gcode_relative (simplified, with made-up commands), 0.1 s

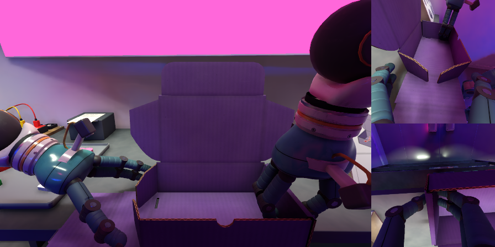R 417 -150 34, 14 4 -99, 0 100 4, 13, tips 0 -15 143, 12 15 145, -12 14 145. L 450 82 42, -1 -88 -47, -100 -3 8, 126, tips 0 84 140, 12 -81 142, -12 -81 142. Base. Head 0 17. Camera 201 0 245, 96 0 -30, 0 -100 0

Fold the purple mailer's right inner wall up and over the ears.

T1 G91 G1 X0.7 Y-1.5 Z-0.2 A0.0 B0.0 C0.0 S0.0
T1 M100 (thumb) 0.0 0.2 -1.1
T1 M100 (index) 0.0 -0.2 -1.0
T2 G91 G1 X0.4 Y3.3 Z0.9
T2 M100 (thumb) 0.0 -1.1 0.2
T2 M100 (middle) 0.0 1.1 0.1
